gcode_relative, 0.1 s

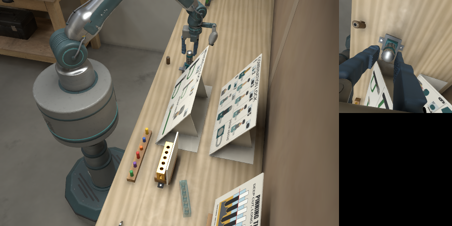R 623 -103 129, -1 0 -100, 67 -75 -1, 38. Base. Camera -266 -1049 1200, 39 51 -77, 78 -62 -1

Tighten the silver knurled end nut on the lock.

G91 G1 X0.2 Y2.0 Z-0.3 A-0.2 B-0.4 C4.0 S38.5
